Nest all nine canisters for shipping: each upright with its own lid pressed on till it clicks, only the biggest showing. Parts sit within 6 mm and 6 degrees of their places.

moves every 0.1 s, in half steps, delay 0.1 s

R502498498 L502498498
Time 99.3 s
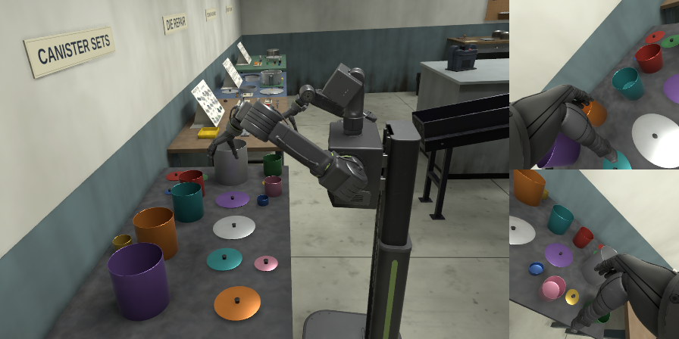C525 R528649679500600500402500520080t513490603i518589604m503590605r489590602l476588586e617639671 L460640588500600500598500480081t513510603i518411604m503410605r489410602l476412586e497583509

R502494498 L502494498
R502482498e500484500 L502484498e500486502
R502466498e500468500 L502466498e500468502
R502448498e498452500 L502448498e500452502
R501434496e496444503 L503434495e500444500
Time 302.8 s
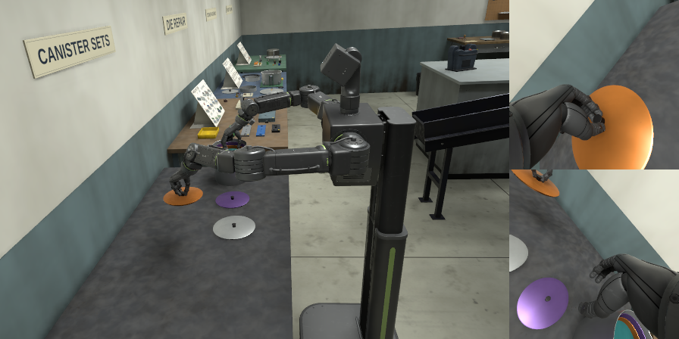C525 R463661668500600500402500482044t513511604i520568605m505567605r492534555l482533550e558612694 L418670574500600500594500467008t513473605i520451606m506453606r491465547l482465543e488615508

hold
B501498497
B502490489
B505479476
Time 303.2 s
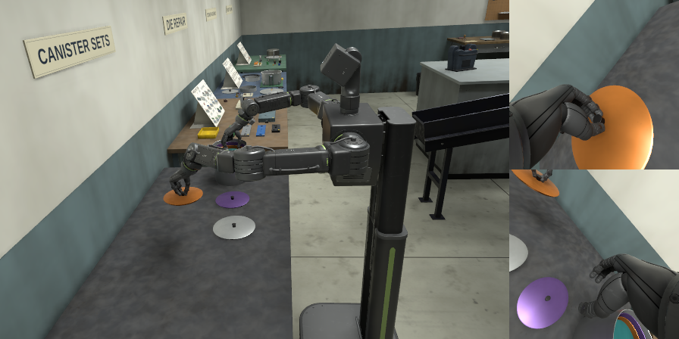C525 R463661669500600500402500482044t513511604i520568605m505567605r492534555l482533550e558612694 L418670575500600500594500466008t512473605i520452606m506453606r491464547l482465543e488614508

B507468463
B510458451
B511449442
B512443435
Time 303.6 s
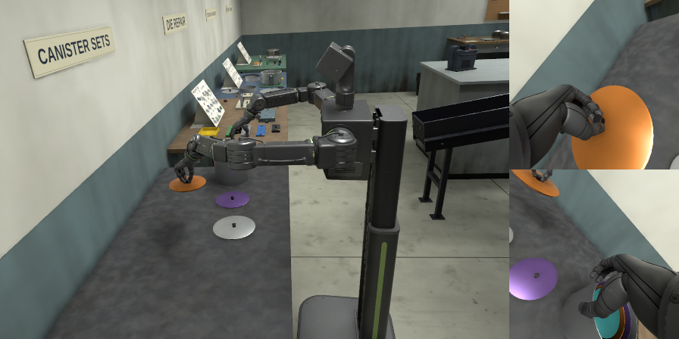C525 R474661696500600500400500493044t513511604i520568605m505567605r492534555l482533550e569612708 L419670608500600500590500456008t512473605i520452606m506453606r491464547l482465543e482615530

B512439430
L506496497 B512437428
B512438428
B511441431
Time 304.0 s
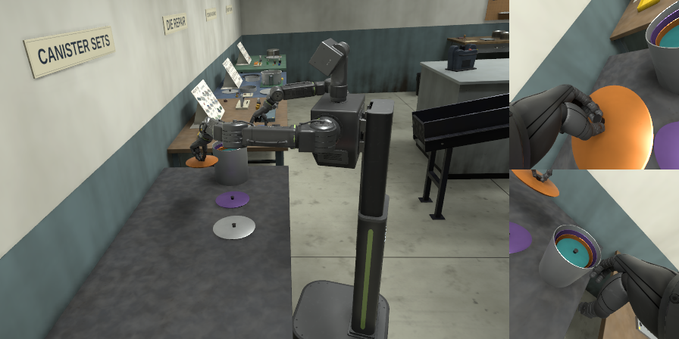C525 R500661741500600500401500513044t513511604i520568605m505567605r492534555l482533550e595612733 L429670666500600500579500439008t512473605i520452606m506453606r491464547l482465543e475614575

B511446437
B510453446
B508462456
B506472467
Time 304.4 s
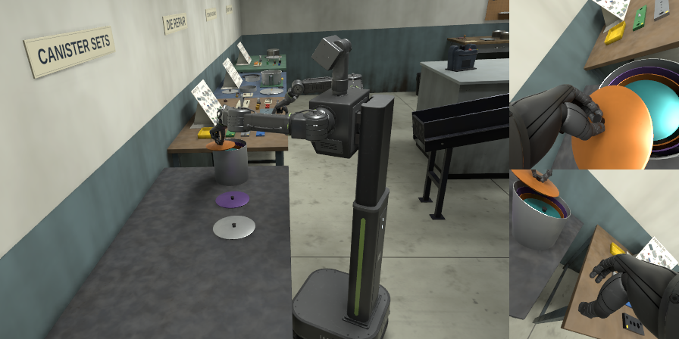C525 R530662776500600500405500530044t513511604i520568605m505567605r492534555l482533550e623612752 L446670713500600500568500426008t512473605i520452606m506453606r491464547l482465543e476614617

Lt502487496 B504483480
hold
hold
hold
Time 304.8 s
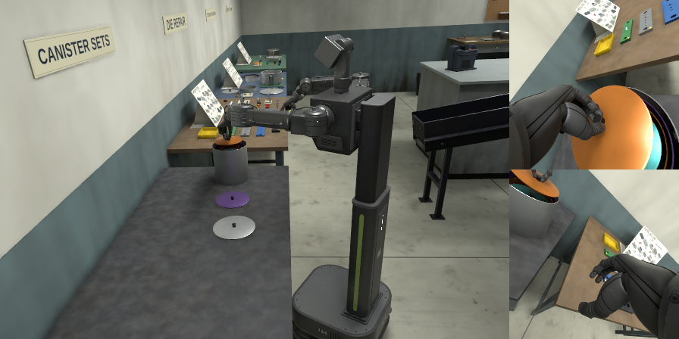C525 R539661784500600500406500535044t513511604i520568605m505567605r492534555l482533550e634612757 L453670726500600500564500423008t513473605i520452606m506453606r491464547l482465543e478614632

hold
hold
R504500501 L502496502
L498496498
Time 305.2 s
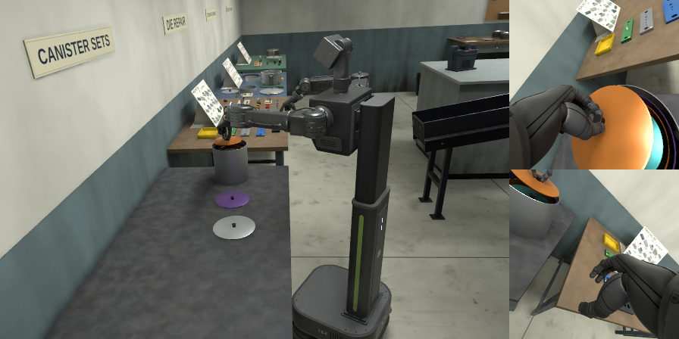C525 R539661783500600500406500534044t513511604i520568605m505567605r492534555l482533550e633612757 L453670725500600500564500423008t513473605i520452606m506453606r491464547l482465543e479615632

hold
hold
hold
hold
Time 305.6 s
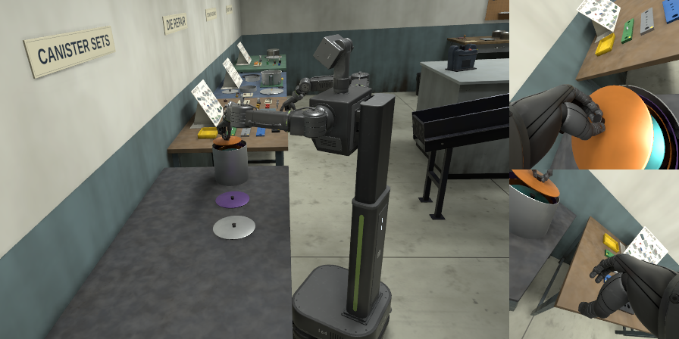C525 R539661783500600500406500534044t513511604i520568605m505567605r492534555l482533550e633612757 L452670725500600500564500423008t513473605i520452606m506453606r491464547l482465543e479615632

hold
hold
L507510493
L511522490502500500500
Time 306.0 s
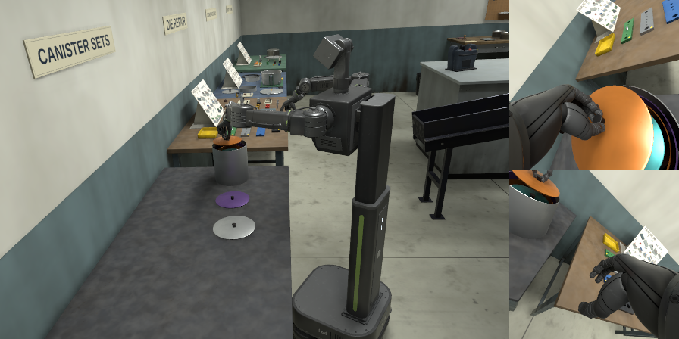C525 R539661783500600500406500535044t513511604i520568605m505567605r492534555l482533550e633612757 L452670725500600500564500423008t513473605i520452606m506453606r491464547l482465543e479615633

L516534487
L516536487504500499500
L513530490500500498500
L507524493497500496500
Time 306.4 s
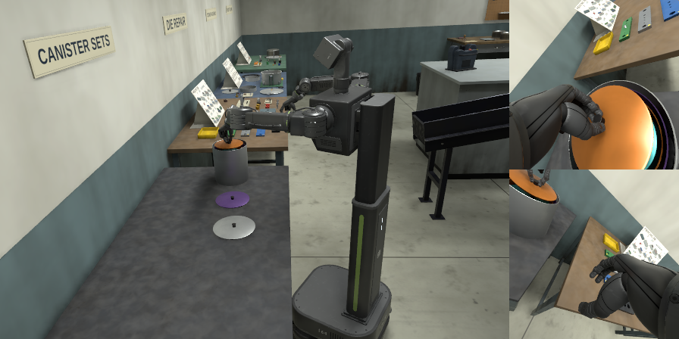C525 R539661783500600500406500534044t513511604i520568605m505567605r492534555l482533550e633612757 L454675724500600501564501423008t513473605i520452606m506453606r491464547l482465543e478617631

L503520495495500497500
L503522495
L505520495
L505516493
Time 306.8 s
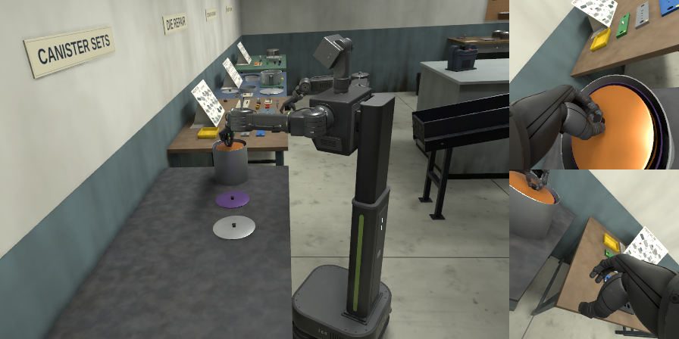C525 R539661783500600500406500534044t513511604i520568605m505567605r492534555l482533550e633612757 L455679724502600499564498423008t513473605i520452606m506453606r491464547l482465543e478619632

L505510493
L503508495
L500506500
L495504505
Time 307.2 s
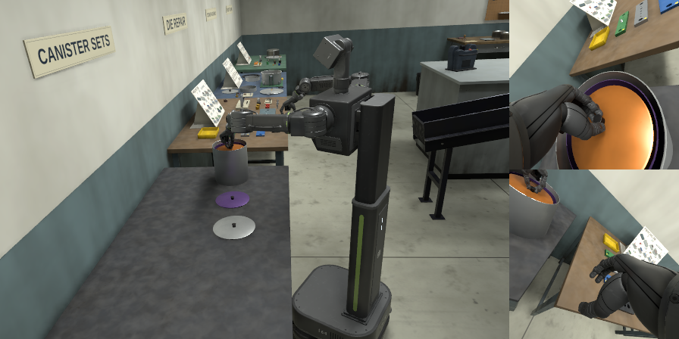C525 R539661783500600500406500534044t513511604i520568605m505567605r492534555l482533550e633612757 L455682723502600499564498423008t513473605i520452606m506453606r491464547l482465543e478620631

L495502505502500502500
L498504500505500503500
L501504496507500505500
L505506493507500505500
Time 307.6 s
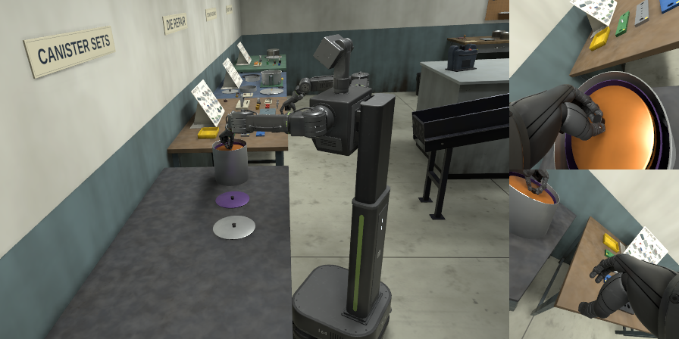C525 R539661783500600500406500534044t513511604i520568605m505567605r492534555l482533550e633612757 L455683724501600500564500423008t513473605i520452606m506454605r491464547l482465543e479621632

hold
L503504495
L501506496
L501510496e503502506
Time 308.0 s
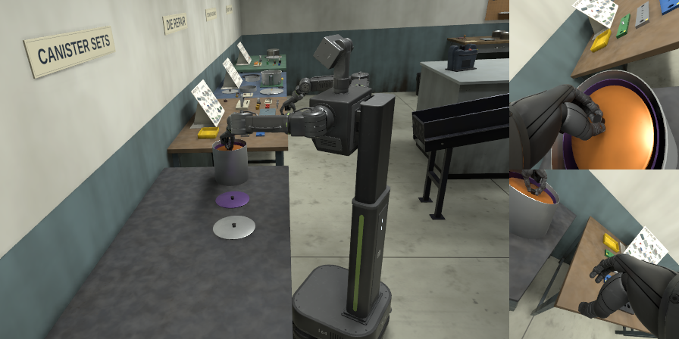C525 R539661783500600500406500534044t513511604i520568605m505567605r492534555l482533550e633612757 L455684724499600503564503423008t513473605i520452606m506454606r491464547l482465543e478622631

L501514496
L501518496
hold
hold
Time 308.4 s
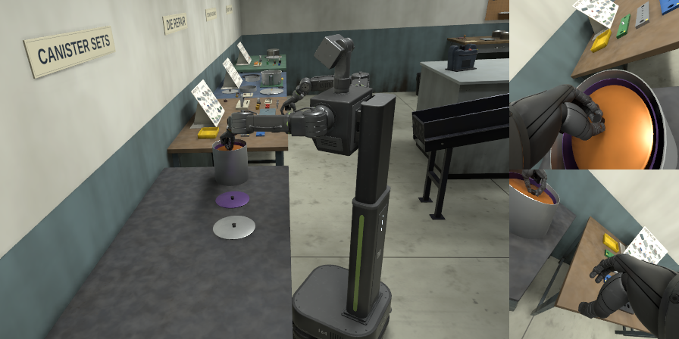C525 R539661783500600500406500534044t513511604i520568605m505567605r492534555l482533550e633612757 L455684724499600503564503423008t513472604i520452606m506453606r491464547l482465543e478621631

L500516498
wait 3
L500508498t501484494i498509496m499509495
L500500498t501483494i498510496
L500496498t502481493
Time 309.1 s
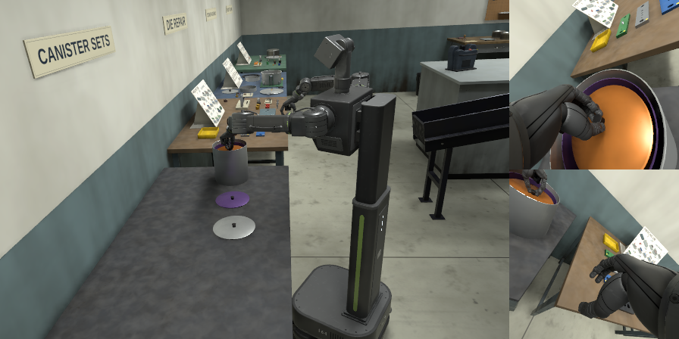C525 R539661783500600500406500534044t513511604i520568605m505567605r492534555l482533550e633612757 L455684724499600503564503423008t513473604i520452606m506453606r491464547l482465543e479622632

L501492496i498509497
L501492496
hold
L501494496
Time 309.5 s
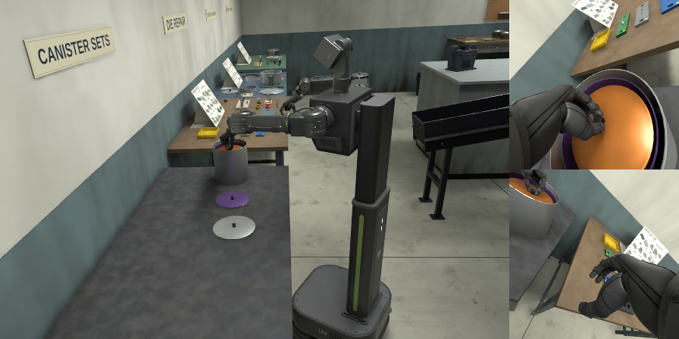C525 R539661783500600500406500535044t513511604i520568605m505567605r492534555l482533550e633612757 L455684724499600502564502423007t513473604i520452606m505454605r491464547l482465543e478621631

L501496496
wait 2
Lt501490497i499505498m500504498
Lt500501500i500501500m500501500
Li500499500m500499500
L502498498t500501500i500498500m500498500
Lt500501500i500498500m500498500
Lt500502500i500497500m500497500
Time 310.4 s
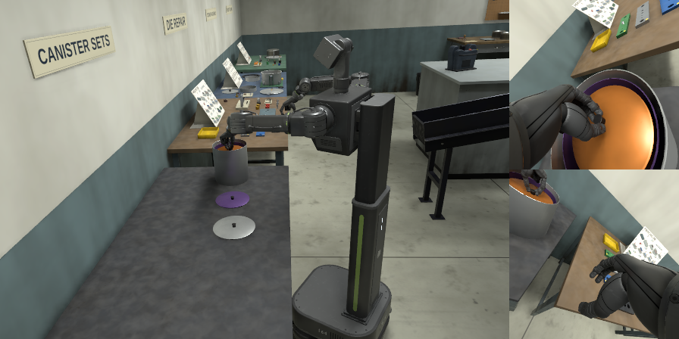C525 R539661783500600500406500534044t513511604i520568605m505567605r492534555l482533550e633612757 L455684724499600503564503423012t513475605i521450606m505452606r491464547l482465543e478621631

Lt500508499i499491499m500489499r500500502l500501503
Lt500513499i499487499m500485499r500501503
Lt500514500i499485500m500484500r500502506l500502505
Lt500508500i500490500
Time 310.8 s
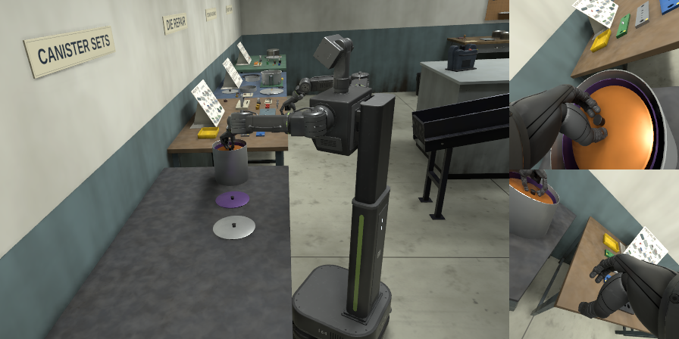C525 R539661783500600500406500534044t513511604i520568605m505567605r492534555l482533550e633612757 L455684724499600503564503423032t513484604i520440605m506440605r492465550l482466545e478621631

Lr500500503l500500502
Lr500500502l501500501
Lr500500502l501500501
hold
Ll500500501
L499496496l500500501
L501492496
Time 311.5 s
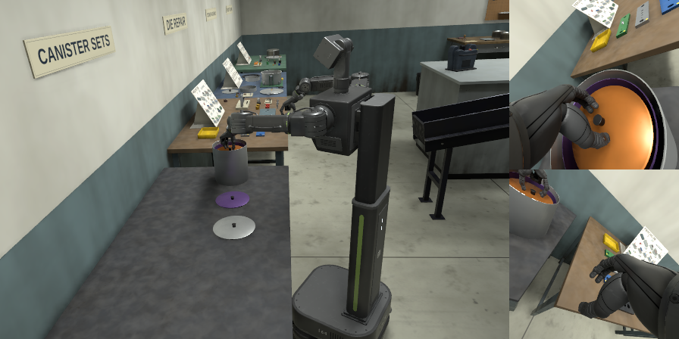C525 R539661783500600500406500534044t513511604i520568605m505567605r492534555l482533550e633612757 L455684724499600502564503423045t513490604i520432605m505432605r492466555l482467549e478621631

L501484496
L501466496
L501442496
L502428486
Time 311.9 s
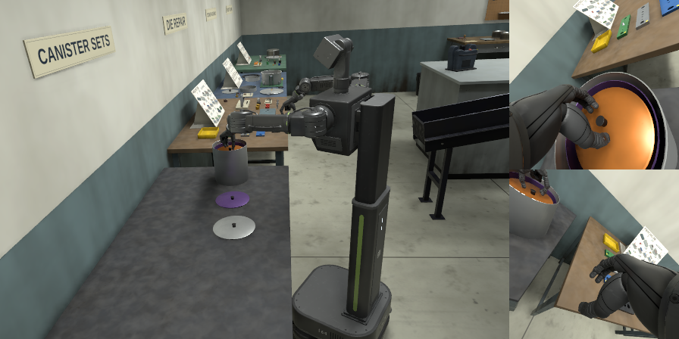C525 R539661783500600500406500534044t513511604i520568605m505567605r492534555l482533550e633612757 L455681724499600502564503423045t513490604i520432605m505432605r492466555l482467550e478620631

Re496500501 L504426469e485454468
L505444441
L507468408
L507490384498500498500
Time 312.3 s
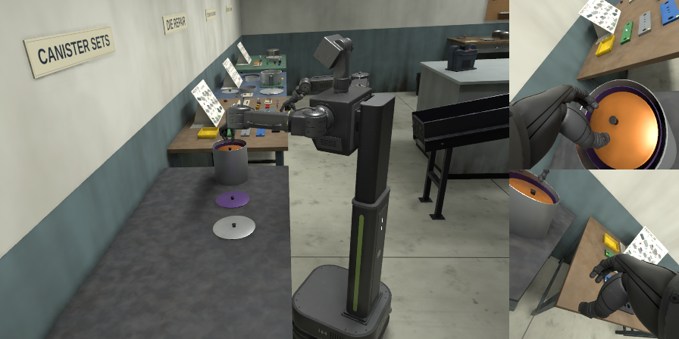C525 R539661783500600500406500534044t513511604i520568605m505567605r492534555l482533550e633612757 L456670719498600503564503423045t513489604i520432605m505432605r492466555l482467550e476614626

L509504367
L508516363
L510530365496500499500e490502380
L510550375
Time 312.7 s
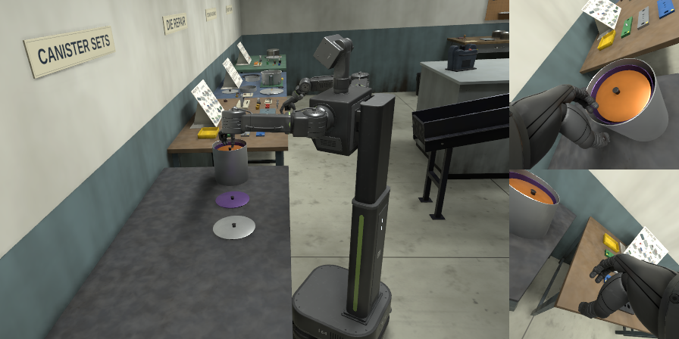C525 R539661783500600500406500534044t513511604i520568605m505567605r492534555l482533550e633612757 L456671698498600503564503423045t513489604i520432605m505432605r492466555l482467550e471612607

L510574389
L508596406497500496500
L506610418
L505616426e508550458
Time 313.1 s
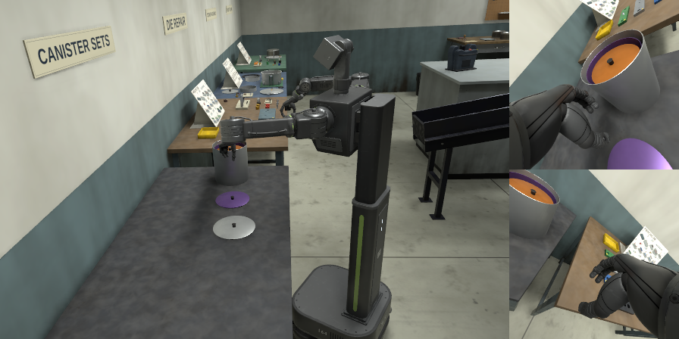C525 R539661783500600500406500534044t513511604i520568605m505567605r492534555l482533550e633613757 L458682681499600501564502423045t513489604i520432605m505432605r492466555l482467550e471616591

L506618428
L506618430498500500500
L506618430
L507606438
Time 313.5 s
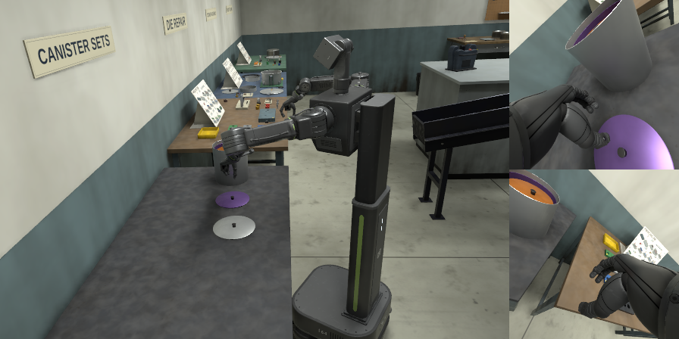C525 R539661783500600500406500534044t513511604i520568605m505567605r492534555l482533550e633613757 L458702670500600500564501423045t513489604i520432605m505432605r492466555l482467550e473624584

L506588447
L505560463
L503534477
hold
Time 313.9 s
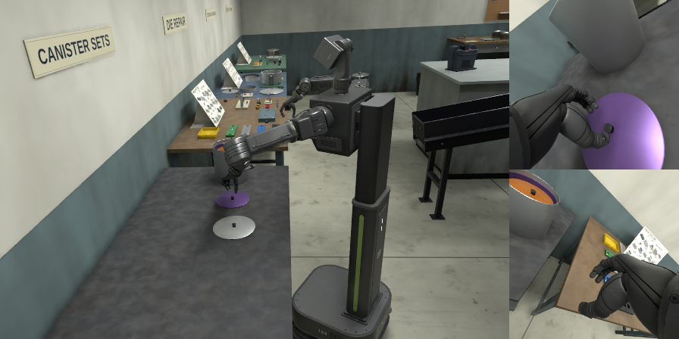C525 R539661783500600500406500534044t513511604i520568605m505567605r492534555l482533550e633613757 L459715662500600500564500423045t513489604i520432605m505432605r492466555l482467550e475632579

hold
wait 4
L502498502
hold
hold
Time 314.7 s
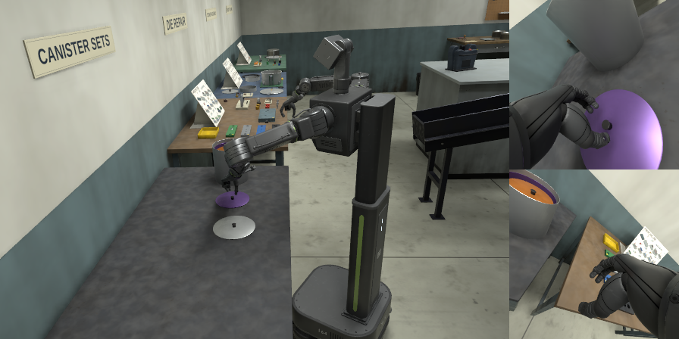C525 R539661783500600500406500534044t513511604i520568605m505567605r492534555l482533550e633613757 L459716662499600500564500423045t513489604i520432605m505432605r492466555l482467550e475633579

hold
hold
L497510494500500498500t500495500i500505500m500505500
L495522493
L495534493t500495500i500505500m500505500
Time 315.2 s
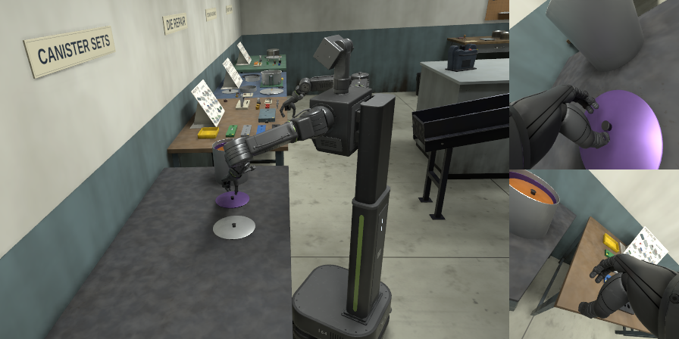C525 R539661783500600500406500534044t513511604i520568605m505567605r492534555l482533550e633613757 L459717662500600500564500423041t513488604i520434605m505435605r492466555l482467550e475633579

L499536494t500496500i500505500m500505500e502516514
L502530498t500496500i500505500m500505500
L502524498i500505500m500505500
L502516498t500497500i500505500m500505500
